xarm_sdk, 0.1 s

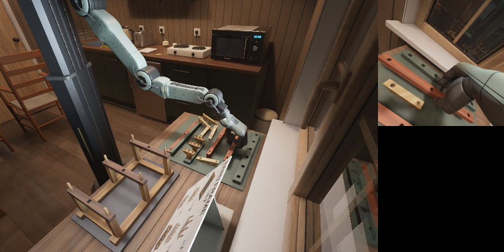R 746 -278 10, -1 0 -100, 89 -46 -1, 16, tips 20 38 148, 31 73 150, 8 73 150, -13 46 71. Base. Camera 533 -960 594, -1 82 -57, 100 1 -2
arm.set_servo_cartesian([746.0, -278.2, 9.9, -179.5, 0.0, 62.9])
arm.set_gripper_position(116)
arm.move_thumb(19.7, 37.9, 148.3)
arm.move_index(30.8, 72.7, 149.9)
arm.move_middle(8.0, 72.7, 149.7)
arm.move_ring(-13.5, 45.7, 71.0)
base.move(0.0, 0.0, 0.0)

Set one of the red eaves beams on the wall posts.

arm.set_servo_cartesian([745.1, -279.4, 13.5, -179.5, 0.0, 62.9])
arm.set_gripper_position(6)
arm.move_thumb(23.4, 70.2, 135.6)
arm.move_index(27.8, 56.7, 143.9)
arm.move_middle(7.0, 56.9, 142.6)
arm.move_ring(-13.6, 45.9, 70.3)
